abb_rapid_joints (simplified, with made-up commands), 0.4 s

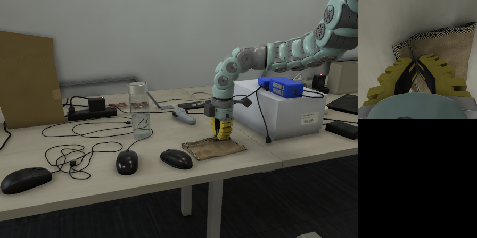R joints -63 2 28 19 56 -29 -35, 530 146 31, 0 0 -100, -100 9 0, 2. Torso joints 665. Camera -242 732 437, 82 -46 -35, -49 -87 0
MoveAbsJ [-62.8,2.0,28.1,18.6,55.8,-29.0,-35.1], v10, fine, tool0;
g_MoveTo 1.6;
Set_torso [665.1];

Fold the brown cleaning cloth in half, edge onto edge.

MoveAbsJ [-63.1,2.5,28.2,17.7,55.8,-28.8,-39.4], v30, fine, tool0;
g_MoveTo 18.0;
